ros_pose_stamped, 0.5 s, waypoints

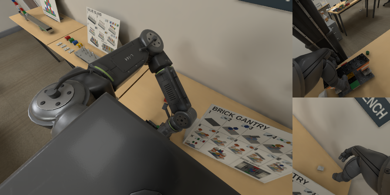R 512 -311 1126, 0 0 -100, 98 18 0, 44, tips 13 11 104, 20 67 105, 6 67 105, -8 34 55, -18 33 50. L 210 52 890, 14 25 -96, 99 -7 12, 30, tips 13 -10 91, 13 -69 92, 5 -37 62, -8 -33 55, -18 -34 49. Base. Camera 105 38 1421, 38 29 -88, 61 -79 0
right_pose: {position: {x: 0.5115, y: -0.3106, z: 1.1259}, orientation: {x: 0.642, y: 0.767, z: -0.001, w: 0.000}}
right_gripper: {position: 0.0438}
right_thumb: {thumb_x: 0.0127, thumb_y: 0.0109, thumb_z: 0.1044}
right_index: {index_x: 0.0202, index_y: 0.0674, index_z: 0.1055}
right_middle: {middle_x: 0.0056, middle_y: 0.0673, middle_z: 0.1049}
right_ring: {ring_x: -0.0080, ring_y: 0.0343, ring_z: 0.0551}
right_little: {little_x: -0.0182, little_y: 0.0329, little_z: 0.0500}
left_pose: {position: {x: 0.2099, y: 0.0524, z: 0.8898}, orientation: {x: -0.718, y: -0.681, z: -0.135, w: 0.043}}
left_gripper: {position: 0.0301}
left_thumb: {thumb_x: 0.0127, thumb_y: -0.0100, thumb_z: 0.0907}
left_index: {index_x: 0.0131, index_y: -0.0687, index_z: 0.0916}
left_middle: {middle_x: 0.0050, middle_y: -0.0368, middle_z: 0.0619}
left_ring: {ring_x: -0.0084, ring_y: -0.0333, ring_z: 0.0547}
left_little: {little_x: -0.0182, little_y: -0.0336, little_z: 0.0490}
base: {forward: 0.0000, left: 0.0000, turn_left: 0.000}

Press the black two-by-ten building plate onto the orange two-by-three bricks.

right_pose: {position: {x: 0.5115, y: -0.3107, z: 1.1258}, orientation: {x: 0.641, y: 0.767, z: -0.002, w: 0.000}}
right_gripper: {position: 0.0439}
right_thumb: {thumb_x: 0.0128, thumb_y: 0.0110, thumb_z: 0.1044}
right_index: {index_x: 0.0201, index_y: 0.0675, index_z: 0.1055}
right_ring: {ring_x: -0.0080, ring_y: 0.0343, ring_z: 0.0552}
right_little: {little_x: -0.0178, little_y: 0.0329, little_z: 0.0495}
left_pose: {position: {x: 0.2088, y: 0.0415, z: 0.8881}, orientation: {x: -0.721, y: -0.683, z: -0.111, w: 0.037}}
left_gripper: {position: 0.0206}
left_thumb: {thumb_x: 0.0137, thumb_y: -0.0156, thumb_z: 0.0907}
left_index: {index_x: 0.0142, index_y: -0.0603, index_z: 0.0917}
left_middle: {middle_x: 0.0050, middle_y: -0.0370, middle_z: 0.0618}
left_ring: {ring_x: -0.0084, ring_y: -0.0336, ring_z: 0.0550}
left_little: {little_x: -0.0176, little_y: -0.0326, little_z: 0.0496}
base: {forward: -0.0001, left: 0.0000, turn_left: 0.001}
